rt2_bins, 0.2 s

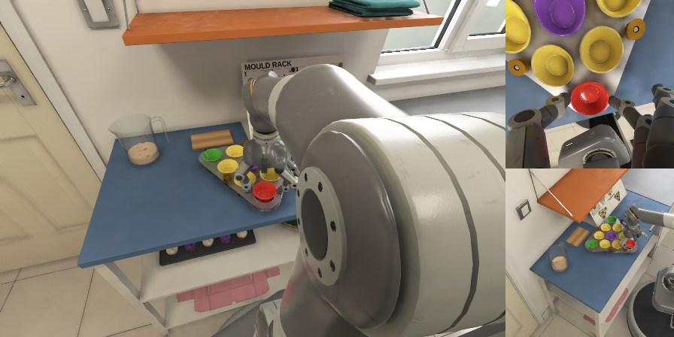R 382 -150 812, -1 -3 -100, -58 -81 3, 66, tips 0 -46 176, 30 111 168, 0 43 178, -30 111 167. Base. Head -31 42. Camera 12 114 1299, 63 -38 -67, -52 -86 0

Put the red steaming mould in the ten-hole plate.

0 128 128 122 128 128 128 170 128 128 128 128 128 128 128 128 128 128 128 128 128 128 128 128 128
